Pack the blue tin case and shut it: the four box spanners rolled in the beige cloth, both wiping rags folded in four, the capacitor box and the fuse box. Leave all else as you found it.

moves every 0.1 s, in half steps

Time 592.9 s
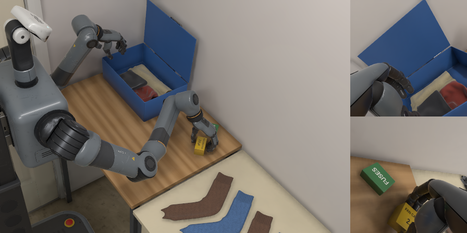C545 R548855568484598493597514480048t517515624i526579625m506579624r485579621e490809495 L458804639514598511423517439034t517479623i526428625m506428624r485428621e384831594

Rt500504500i500495500m500495500r500495500
Ri500495500m500495500r500494500
Rt500504500i500495500m500495500r500494500
Rt500505500i500495500m500495500r501494500
Rt500501500i500499500m500499500r500495500
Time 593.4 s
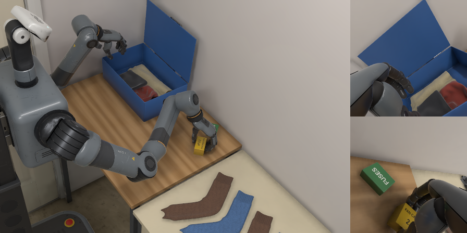C545 R548855568484598493597514480039t517518624i526573625m506572625r485572621e490809495 L458804639514598511423517439034t517479623i526428625m506428624r485428621e384831594

Rt500506499i500498500
Rt500511498i500495499m500499499r500498499
Rt501515497i499493498m500497499r500497499
Rt500514497
Rt500515497i499491498m500495499r500497499
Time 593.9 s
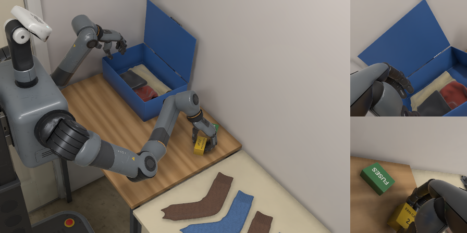C545 R548855568484598493597514480036t517520624i526572625m506572624r485570621e490809495 L458804639514598511423517439034t517479623i526428625m506428624r485428621e384831594

hold
hold
R498484500500500498500r500498499
R498466502e509490494
R495448503499498496500
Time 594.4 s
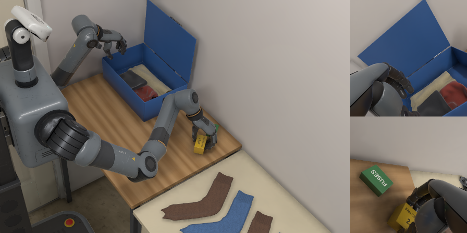C545 R548852568485599493597513481035t517520624i526572625m506571624r485570621e491809495 L458804639514598511423517439034t517479623i526428625m506428624r485428621e384831594

R491438505499496494500
R484438511499490492500
R476442518497484491500
R470446523497480491500
R465448526499478492500
